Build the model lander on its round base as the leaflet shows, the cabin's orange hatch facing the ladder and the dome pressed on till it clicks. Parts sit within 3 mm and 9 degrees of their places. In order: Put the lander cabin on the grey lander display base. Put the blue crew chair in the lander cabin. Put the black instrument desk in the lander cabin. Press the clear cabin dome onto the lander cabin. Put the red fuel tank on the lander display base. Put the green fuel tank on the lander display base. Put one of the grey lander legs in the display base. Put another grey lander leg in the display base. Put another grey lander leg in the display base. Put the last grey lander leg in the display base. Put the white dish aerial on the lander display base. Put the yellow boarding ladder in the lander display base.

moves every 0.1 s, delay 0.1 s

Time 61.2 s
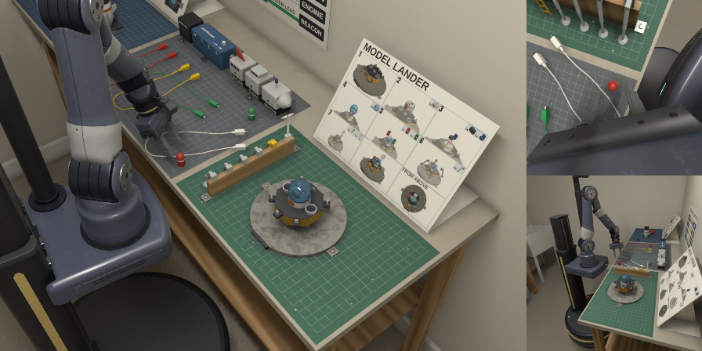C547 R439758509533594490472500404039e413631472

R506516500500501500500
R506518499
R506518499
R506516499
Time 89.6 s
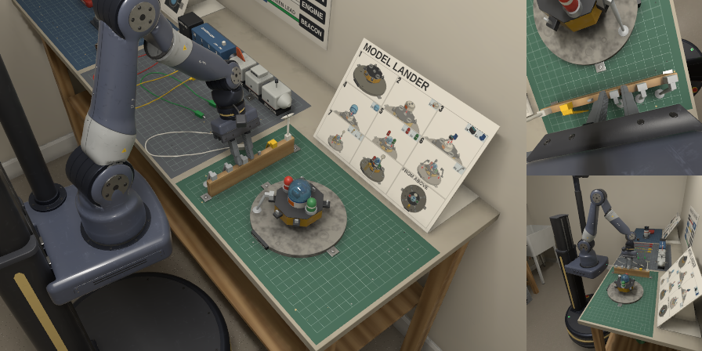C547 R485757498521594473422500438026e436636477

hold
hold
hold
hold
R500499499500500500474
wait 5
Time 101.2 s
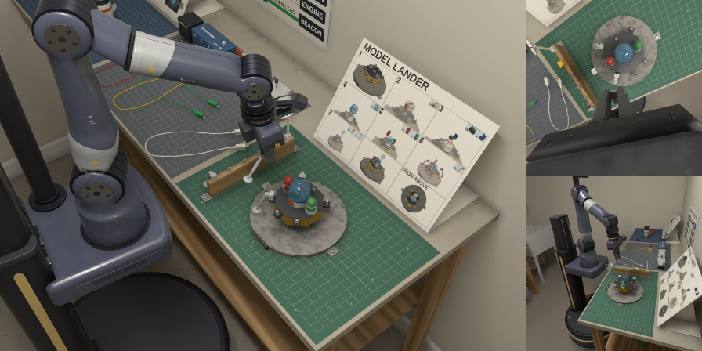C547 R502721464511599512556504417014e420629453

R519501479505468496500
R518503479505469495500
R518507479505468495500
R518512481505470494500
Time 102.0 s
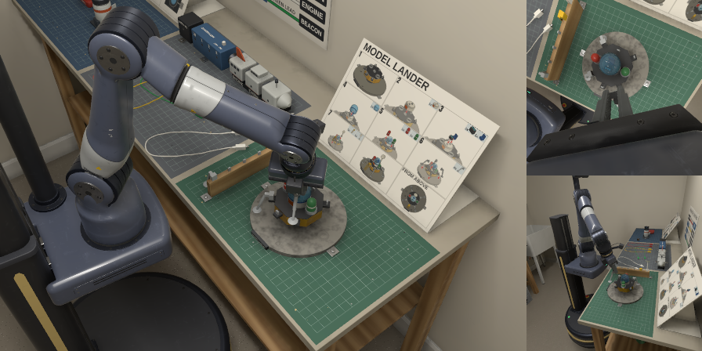C547 R517734449504594533599500488014e446636445

R499540500
R499527501
R499513500
R499503500
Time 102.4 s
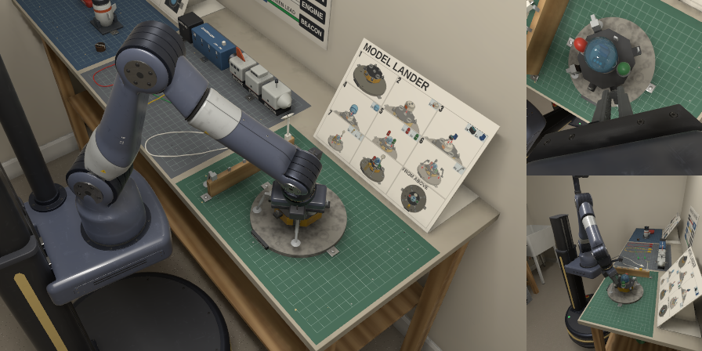C547 R517750449504594533599500489014e453640443

hold
hold
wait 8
R499500501
R498502502
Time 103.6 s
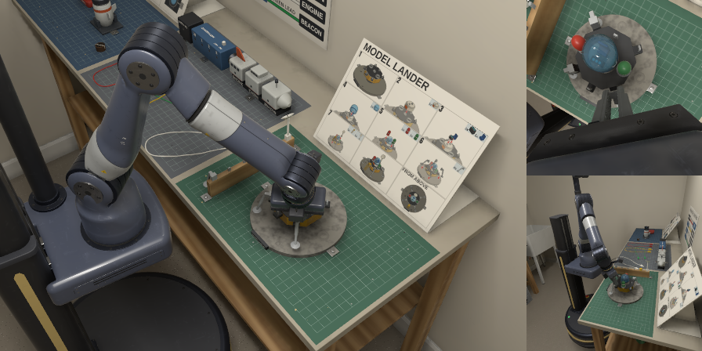C547 R517750449504594533599500489014e452640443

R498503502
R498505501
R499505500
R499506500
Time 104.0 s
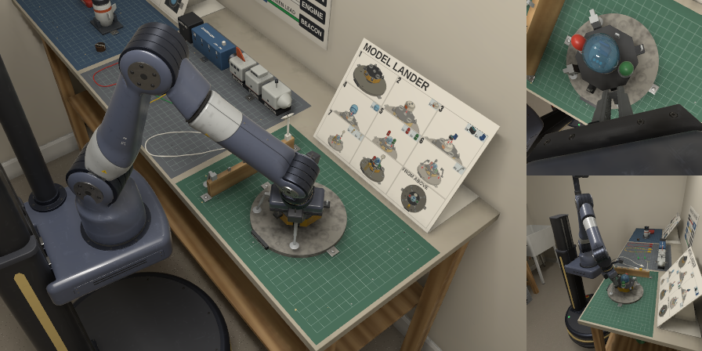C547 R516752449504594533599499489014e453640443

R500506500
R500505500
R499505500
R499505500
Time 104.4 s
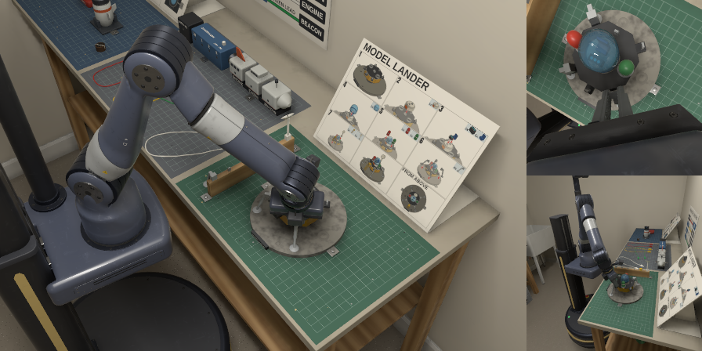C547 R517754449504594533599499489014e454641443

R499507500
R500500500500500500500
hold
hold
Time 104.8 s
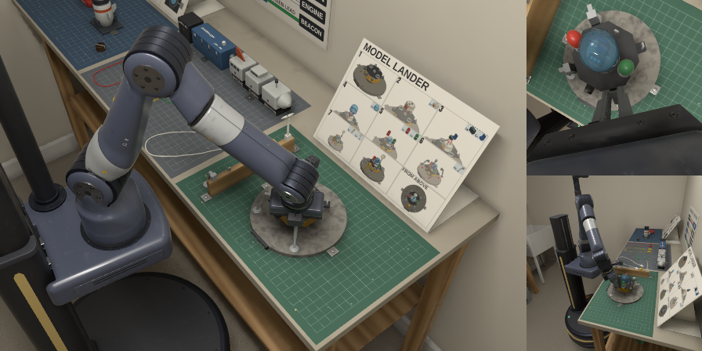C547 R517754449504594533599499489014e454641443

hold
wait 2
R499500500500500500510
R499500500500500500507
hold
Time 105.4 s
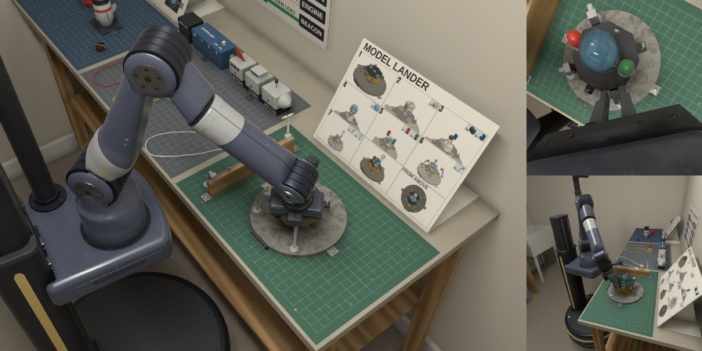C547 R516754449504594533599499489024e454641443

R499492497
R498481494499500500500
R490476499496497498500
R478478510493492496500
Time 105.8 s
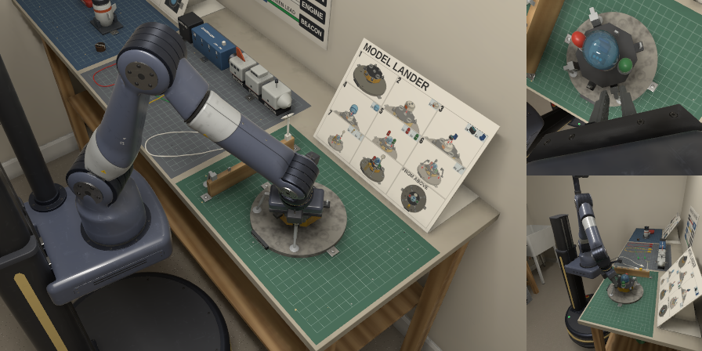C547 R515748448505595531600498491021e449638444

R467485523489487494500
R460494531485484493505
R457500535483483494500
R456501537483482494500
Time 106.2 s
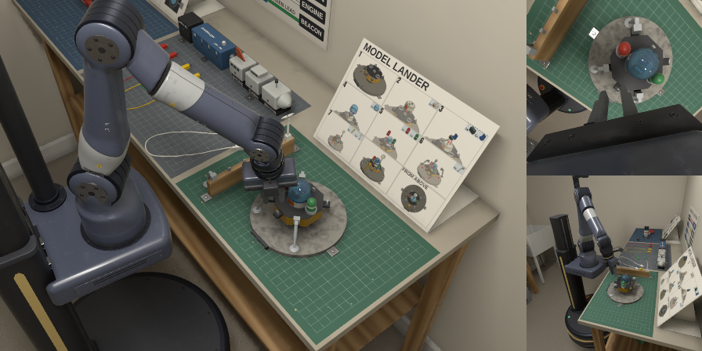C547 R498744460510599512598488514026e429631452

R456500537483482495500
R456500536483482497500
R456500537483482498500
R457501536483482499500
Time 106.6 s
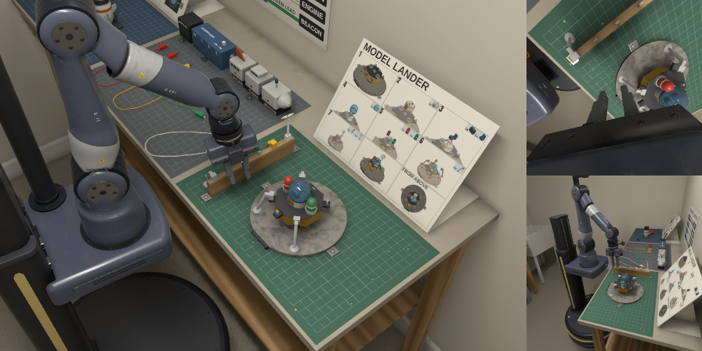C547 R479744475517598490589489543026e414629454

R461505532484484500500
R467510526486486501500
R479517515490491502500
R495523502
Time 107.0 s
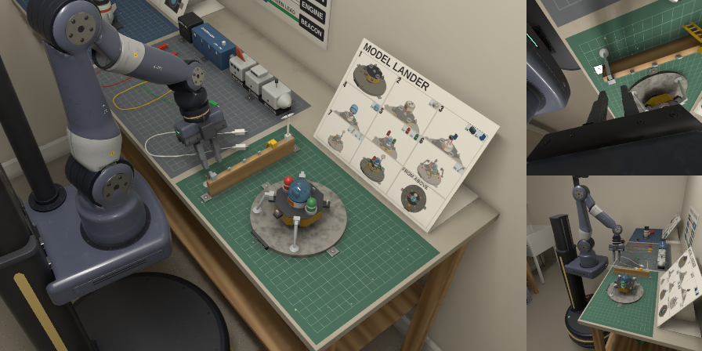C547 R465748486522594474578499562026e416629459

R504523495500500501500
R505520494
R502512496
R501505498
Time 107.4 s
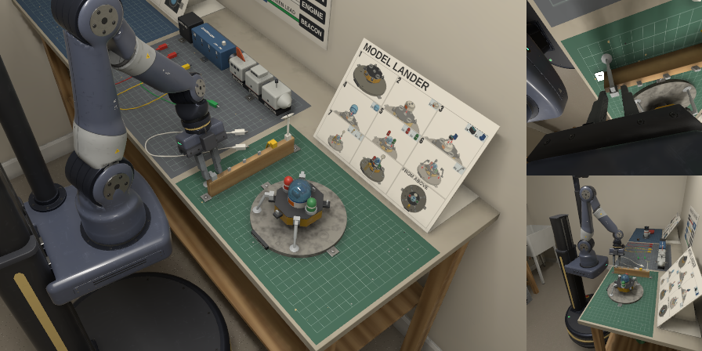C547 R466757484521594474578500562026e423631466

hold
hold
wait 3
R500500499500500500474
hold
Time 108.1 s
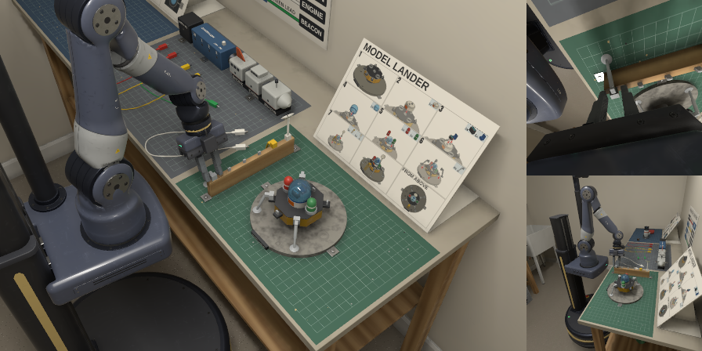C547 R466757484521594474578500562023e423631466

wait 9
R500500499
hold
hold
R500490499
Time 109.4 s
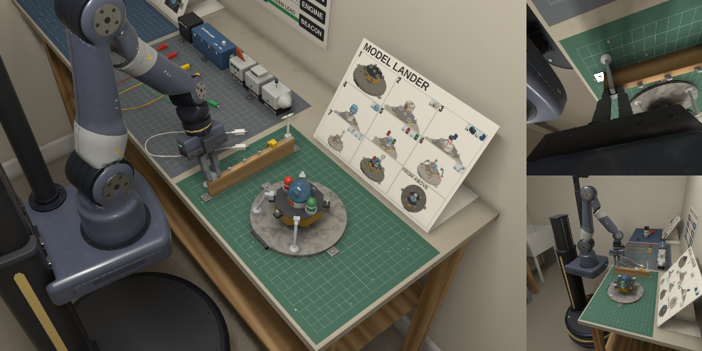C547 R466757484521594474578500562014e423631466

R500478499
R500465499
R501458499
R503450499501503500500
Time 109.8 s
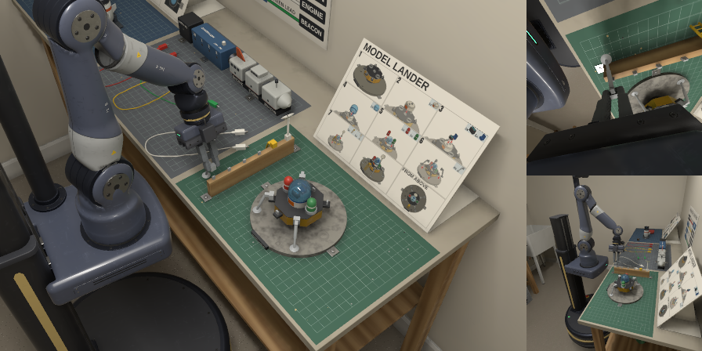C547 R466741484521594474578499562014e413629455

R508446497502507500500
R518453494505516500500
R527466490507525500500
R532480489508530500500
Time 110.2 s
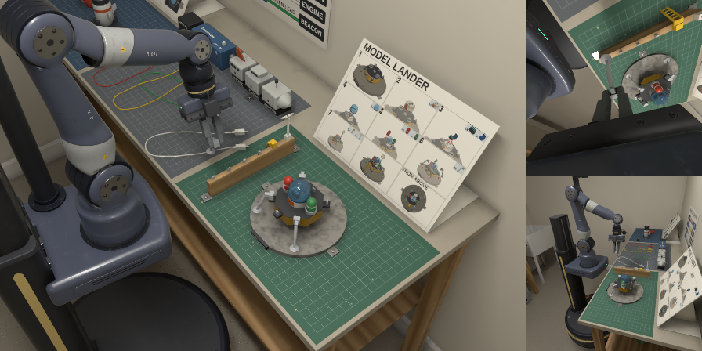C547 R473724482516596477590496543014e406629449

R533489489508532500500
R533495489506532500500
R532498489505531501500
R532500488505531501500
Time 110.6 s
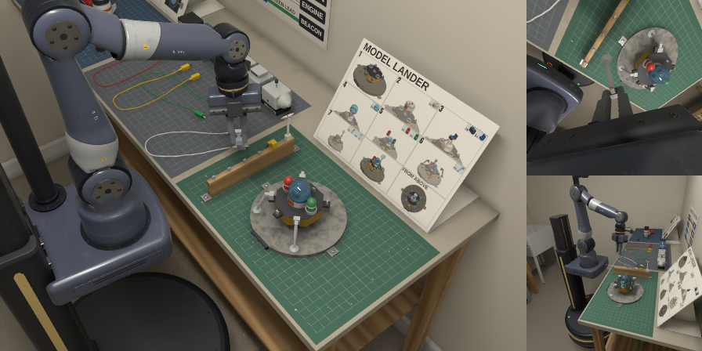C547 R487721478504598482600495496014e415629455

R532500488505531502500
R532500489504532503500
R531500489502531503500
R531500489501531503500
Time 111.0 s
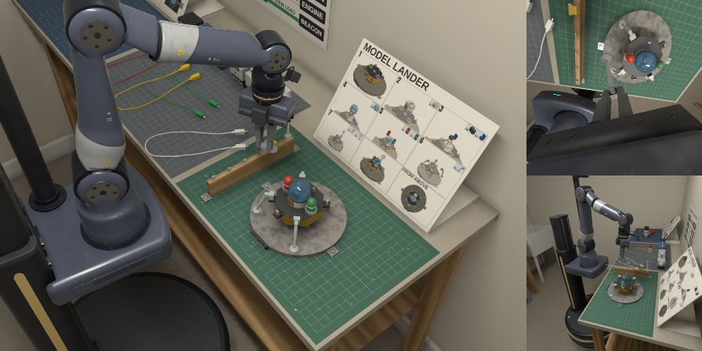C547 R501721473493599489587501450014e431631458

R531500489501531504500
R532500488500532505500
R531500489499531505500
R531501489498531506500
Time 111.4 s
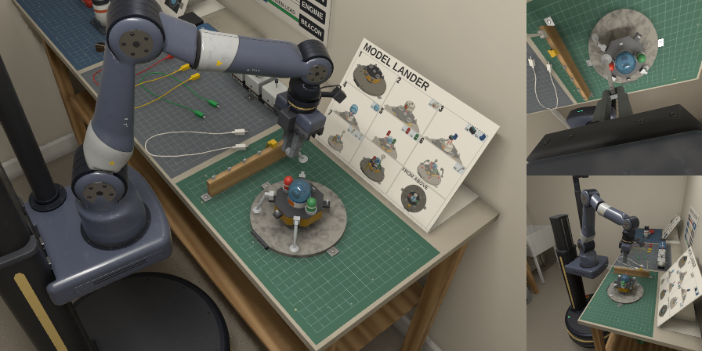C547 R515721469482598495554506416014e447637459

R531503489497531506500
R531507488496531507500
R530512489496530507500
R526524490496527506500
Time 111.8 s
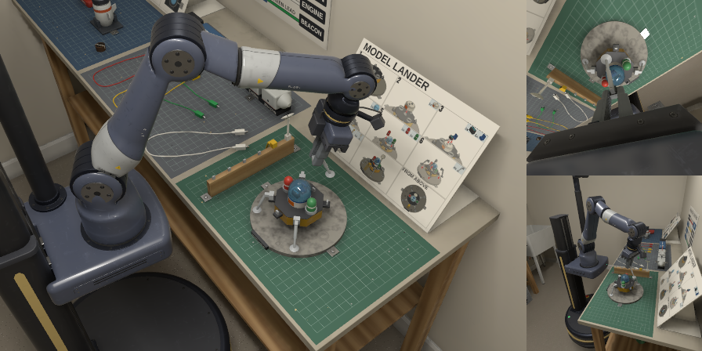C547 R529724465470595501509503401014e465647457

R521537492496521505500
R512548495498512503500
R504549499499504501500
R499538500
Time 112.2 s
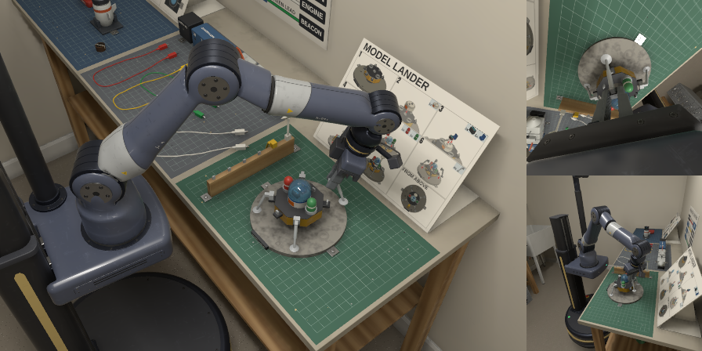C547 R535742463465594503489500401014e477658456

R498527500500500499500
R499512500
R499504500
hold
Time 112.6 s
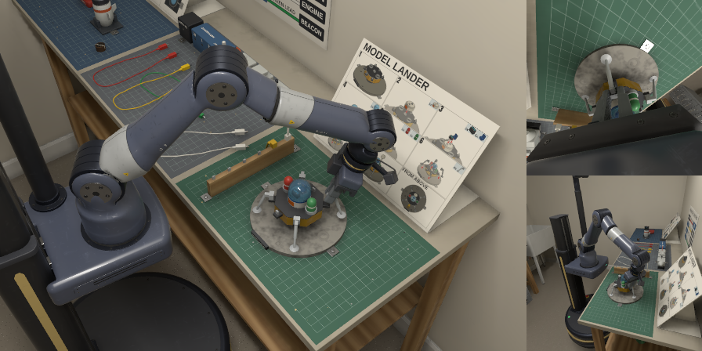C547 R535750463466594503489500401014e479660456

hold
hold
hold
R498498500
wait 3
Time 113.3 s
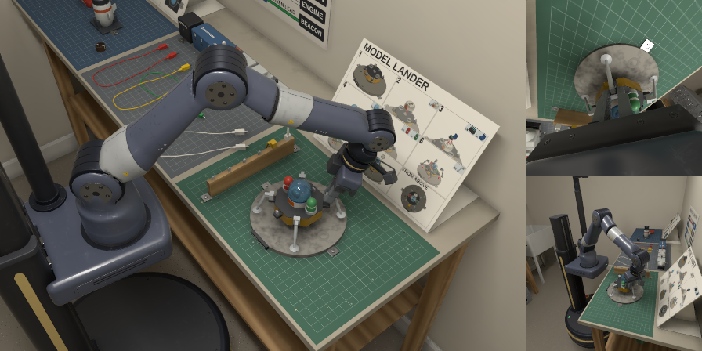C547 R535750463466594503489500401014e478659456

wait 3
R499500500
R499502500
R499503500
R499504500
R499505499
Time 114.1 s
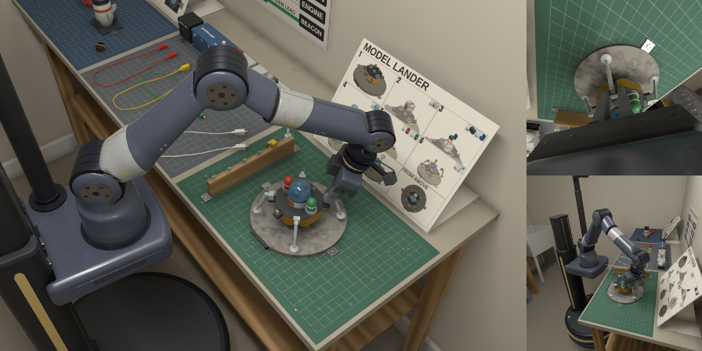C547 R535751463466594503489500401014e479660456

R499505499
R499505500
R499505500
R499505500
